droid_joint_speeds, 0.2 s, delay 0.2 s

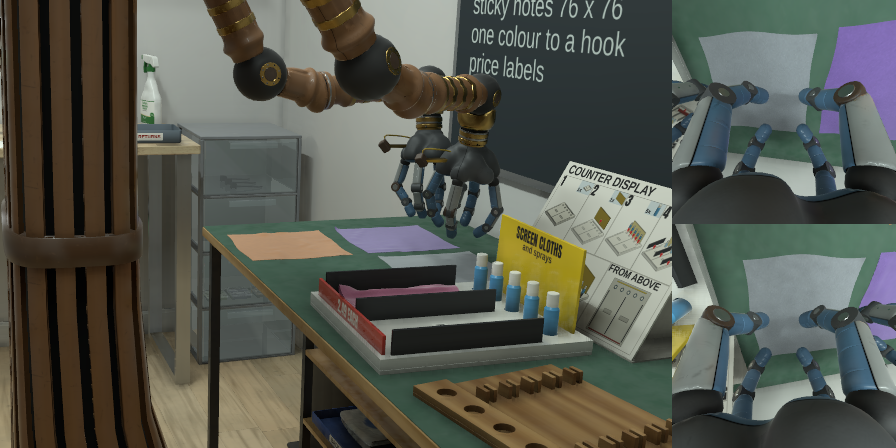R joints -10 32 -30 58 23 -81 -9, 686 105 118, 0 17 -99, 72 68 12, 64, tips 0 -42 179, 42 0 179, 0 42 179, -42 0 179. L joints -3 21 12 73 6 -95 -55, 688 253 116, -1 -17 -98, -69 71 -12, 65, tips 0 42 179, 42 0 179, 0 -42 179, -42 0 179. Torso joints 643. Base. Camera -239 -1584 548, 35 91 -23, 94 -35 4

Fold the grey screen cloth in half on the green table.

[-0.02, 0.06, 0.01, -0.13, 0.03, 0.06, -0.05, 0.67, 0.000, 0.000, 0.000, 0.000, 0.000, 0.000, 0.000, 0.000, 0.000, 0.000, 0.000, 0.000, 0.01, 0.04, 0.01, -0.07, 0.02, 0.04, 0.01, 0.67, 0.000, 0.000, 0.000, 0.000, 0.000, 0.000, 0.000, 0.000, 0.000, 0.000, 0.000, 0.000, 0.000, 0.000, 0.000, 0.00]
